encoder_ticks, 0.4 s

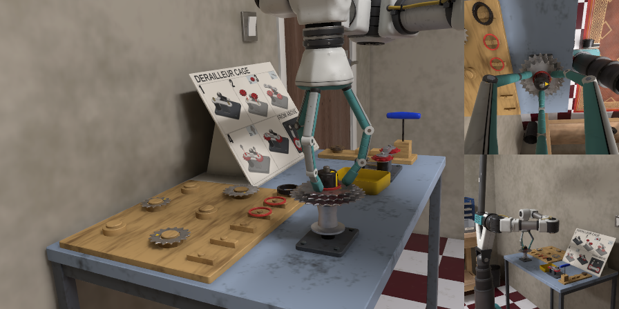R joints 94 41 -82 128 -87 97 120, 351 -80 106, 0 0 -100, -84 54 0, 48, tips 0 -31 199, 26 15 200, -26 15 199. Torso joints 292. Camera 110 588 322, 51 -83 -23, -86 -51 -7
3115,2515,1117,3508,1061,3147,3417,48,0,-31,199,26,15,200,-26,15,199,292

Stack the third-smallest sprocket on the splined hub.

3166,2527,1149,3530,1081,3161,3531,81,0,-47,199,41,23,200,-41,24,199,292
